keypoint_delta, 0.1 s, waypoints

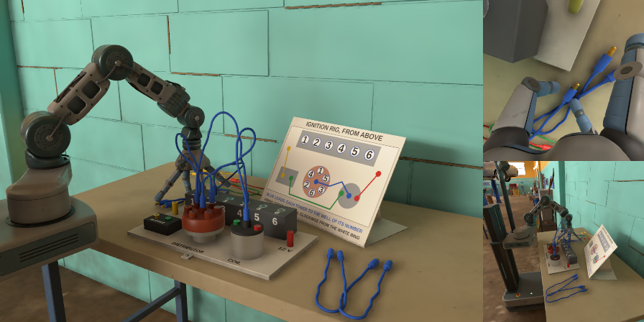R -165 516 1444, 0 100 0, -52 0 85, 33, tips 0 -22 157, 124 0 138, 0 30 160, -125 0 138. Base. Camera 529, -1 27 96, 100 2 0

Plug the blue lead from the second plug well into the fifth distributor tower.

R505506491499500502502501494t500499500m500495498r500500500 B500500500
